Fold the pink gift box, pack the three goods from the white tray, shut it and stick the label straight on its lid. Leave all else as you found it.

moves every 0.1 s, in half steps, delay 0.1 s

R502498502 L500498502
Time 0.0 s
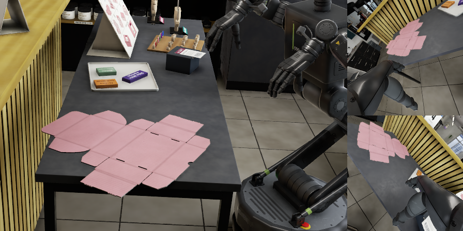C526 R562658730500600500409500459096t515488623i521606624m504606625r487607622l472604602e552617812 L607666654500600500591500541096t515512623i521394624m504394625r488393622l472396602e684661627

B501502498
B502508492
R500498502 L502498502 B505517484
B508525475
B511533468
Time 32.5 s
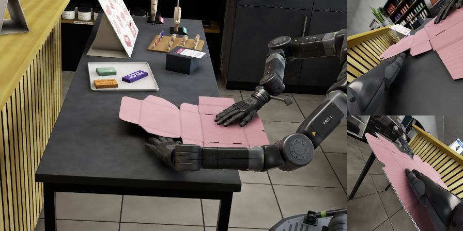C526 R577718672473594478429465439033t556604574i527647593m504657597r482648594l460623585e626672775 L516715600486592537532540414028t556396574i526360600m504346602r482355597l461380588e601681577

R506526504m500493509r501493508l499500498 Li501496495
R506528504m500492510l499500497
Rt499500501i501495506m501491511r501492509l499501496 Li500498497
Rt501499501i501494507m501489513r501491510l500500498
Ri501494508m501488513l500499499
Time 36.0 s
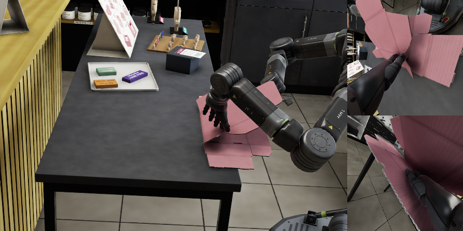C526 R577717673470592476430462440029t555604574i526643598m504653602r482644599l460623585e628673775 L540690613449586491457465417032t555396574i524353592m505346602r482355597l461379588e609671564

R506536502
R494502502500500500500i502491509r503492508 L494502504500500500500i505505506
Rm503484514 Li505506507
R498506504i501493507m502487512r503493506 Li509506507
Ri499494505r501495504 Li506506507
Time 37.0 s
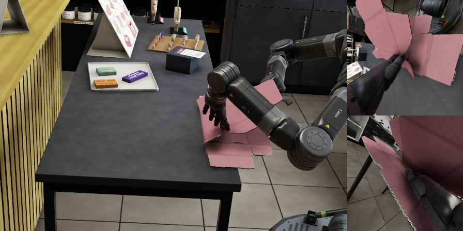C526 R576716673467591474431458441024t555604574i527638603m505648609r483639604l460623585e629675776 L540690614451587492454467417032t555396574i526353592m505346602r482355597l460379588e608671565

R502530504i498500500m499493505r500501499 L498532500i505510511
Ri499502498m500493506r500501498 Li506511512
Rm500495505r500502498 L496526502i507513515l500501501
R498520504i500500499r501502498 Li508512514
Rm500494506 Li509513514l500498497
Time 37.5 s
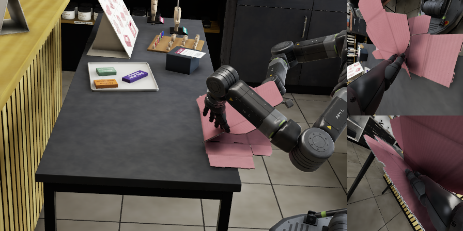C526 R576718673467591474431458441028t555604574i526643597m504652603r482644598l460624585e630677776 L540691613453588495453470417032t555396574i524352591m505346602r482355597l461380589e609671564

Ri500499502m500494506r501501499 Li509514515
Li510515515
Li510515516l499497496
Rm500493508r500499501 Li511516516
Li511518517
hold
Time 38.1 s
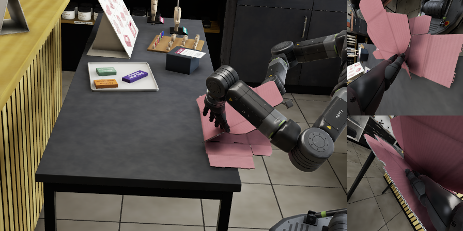C526 R576719673467591474431458441030t555604574i526645596m504654601r483646596l460624585e630677776 L540691614453588496453471416032t555396574i525353592m505346602r482355597l461380589e609672565

Ri500497503m500492508r499499501
Li510520517
Ri500498502m500492508r499498502 Li510521518
Ri500497503 Li510522518
Li511521518
hold
Rm500492509
Ri500497504 Li511521518
hold
Li511522518
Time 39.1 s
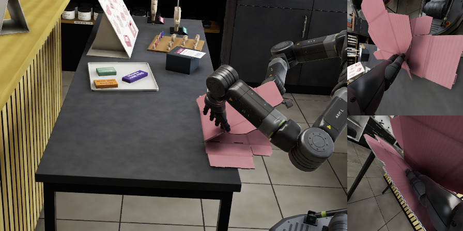C526 R576719673467591474431458441030t555604574i527644596m505654602r482645597l460624585e630677776 L541691614454589496453472416031t555396574i526355594m505346602r482355597l461379588e608672565

Rm500492508r500498502 Li510523519
hold
Ri501496504
Rr500498503 Li510524520
Rm499492508
hold
Li510525520
Rr499499501 Li510526520
Li510526521
hold
Ri500496504 Li510527521
L498520492486492506500i510526520
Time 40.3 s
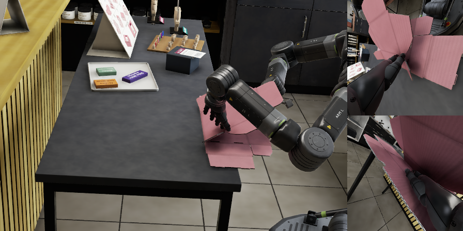C526 R576718673467591474431458441029t555604574i527644596m505653602r482645597l460624585e630677776 L541691614454589496453472416031t555396574i527355596m505346602r482355597l460379588e608672565

L504512484494480502500
Ri500496505 L506506478496472498500i509526519l500501501
Rr500498502 L504498476496470494500
L498496476494472488500l500498497
L490494478494472482500i499520514
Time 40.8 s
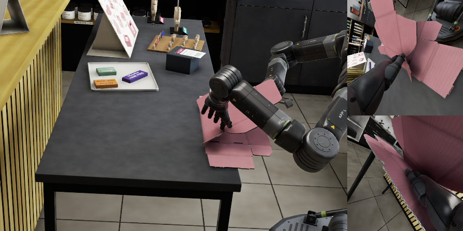C526 R576718673467591474431458441029t555604574i527644596m505653602r482645597l460624585e630677776 L543690611462592492468478408023t555396574i535371609m505346602r482355597l461381590e611671562

L488490484496474478500i500504503
L488488486500476476500i502501500
L480492482506478478500i500496497
L468498476514480478500i499495497
L462502476516484482500i498493496e474488518
